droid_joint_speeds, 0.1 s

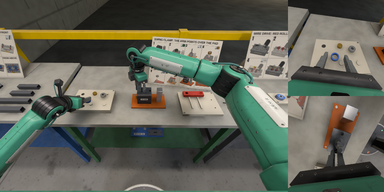R joints 84 11 -82 80 -97 96 131, 620 32 926, -1 0 -100, -89 -46 1, 8. L joints 9 51 -12 128 -148 65 30, 577 328 897, 79 -13 -60, -16 -99 0, 54. Torso joints 582. Base. Head 0 46. Camera 134 2 1374, 69 0 -72, 0 -100 0

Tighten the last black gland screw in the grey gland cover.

[-0.06, -0.02, 0.09, -0.05, 0.00, 0.07, 2.01, 1.00, 0.00, 0.00, 0.00, 0.00, 0.00, 0.00, 0.00, 0.51, 0.000, 0.000, 0.000, 0.00, 0.00, 0.00]
